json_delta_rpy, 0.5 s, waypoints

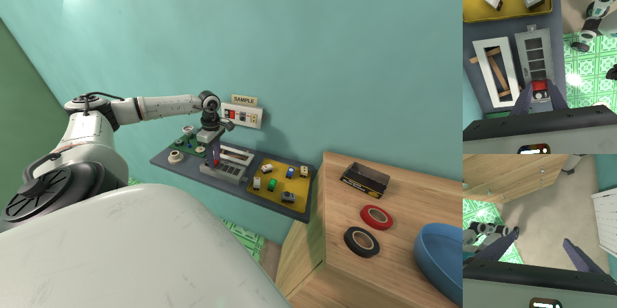R 308 -523 1064, 0 0 -100, 0 -100 0, 128. L 365 515 907, 0 0 -100, -88 -47 0, 39. Base. Head 53 38. Camera 122 69 1341, 47 63 -62, 80 -60 0

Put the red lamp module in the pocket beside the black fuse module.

{"right": {"position": {"x": -0.3, "y": 0.1, "z": 0.2}}, "left": {"position": {"x": -0.3, "y": -0.1, "z": 8.0}, "grip": 0.38}, "base": {"forward": -0.1, "left": 0.0, "turn_left": 0.0}, "head": {"pan": -0.1, "tilt": 0.0}}
